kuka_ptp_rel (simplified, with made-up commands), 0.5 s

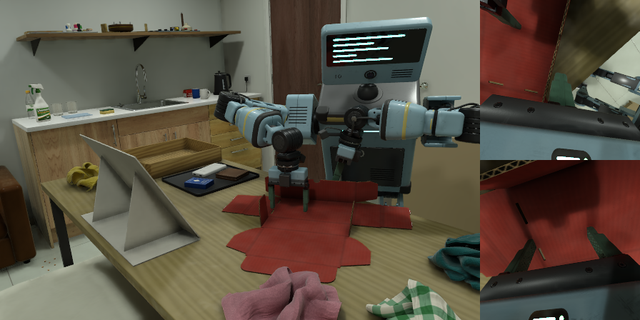R joints -32 138 63 109 -77 74 -117, 501 -208 15, 1 0 -100, 3 100 0, 94. L joints 132 12 -86 111 96 -75 13, 391 -79 74, 1 -30 -95, -100 -6 1, 0. Torso joints 290. Base. Camera 1561 56 475, -90 -35 -27, -35 93 -6

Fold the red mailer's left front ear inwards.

R: PTP_REL {A1 -0.19, A2 -0.74, A3 1.46, A4 0.25, A5 -0.19, A6 1.25, A7 0.00}
R: GRIP(94.6)
L: PTP_REL {A1 -1.67, A2 19.50, A3 -1.33, A4 17.26, A5 -1.47, A6 3.28, A7 28.78}
SET_torso({t1 -5.1})
